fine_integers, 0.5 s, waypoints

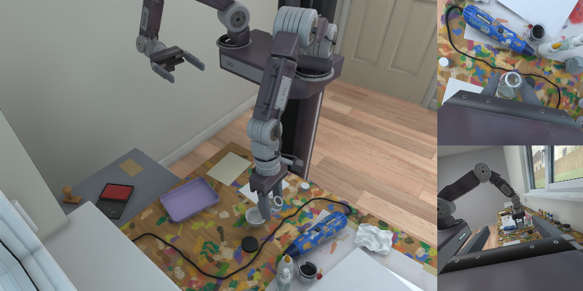R 397 -72 341, 7 99 -7, 100 -7 1, 110. L 477 375 97, 3 19 -98, 99 10 5, 49. Camera 933 698 817, -49 -58 -65, -73 68 -5
39664,-7240,34135,-13131,-12290,-12299,11000,47725,37543,9714,-20192,-22517,-2518,4939

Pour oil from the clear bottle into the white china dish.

39662,-7244,34135,-13125,-12295,-12308,11000,50246,26733,5314,-20501,-26565,2866,4379
